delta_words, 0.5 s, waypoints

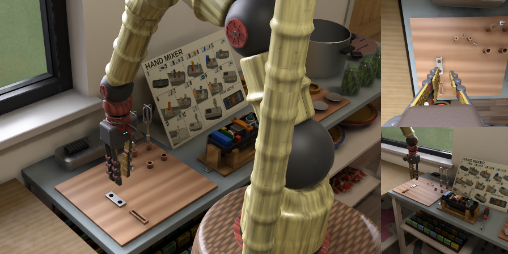R -153 934 1177, 1 100 1, 70 -1 72, 27. Base. Camera 1038, 2 55 84, 100 -5 0

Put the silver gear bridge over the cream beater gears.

R left 16 down 21 near 10 tipaway 0 B500500500
